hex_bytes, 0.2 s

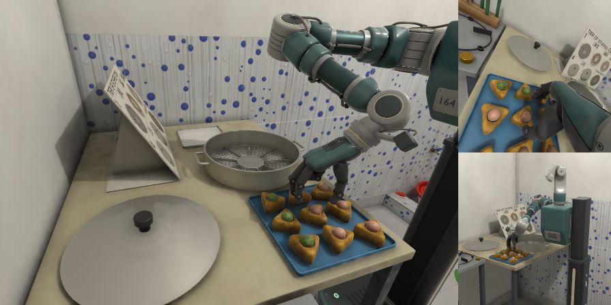R 200 327 447, -4 100 -7, -100 -4 6, 60, tips 15 10 124, 23 84 126, 6 84 125, -10 41 66, -21 39 60. Base. Camera 1194, 1 45 89, 100 -3 0

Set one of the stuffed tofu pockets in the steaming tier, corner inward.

7EF7FC85D80080080060D800800800800800800800800800800800800800800800800800800
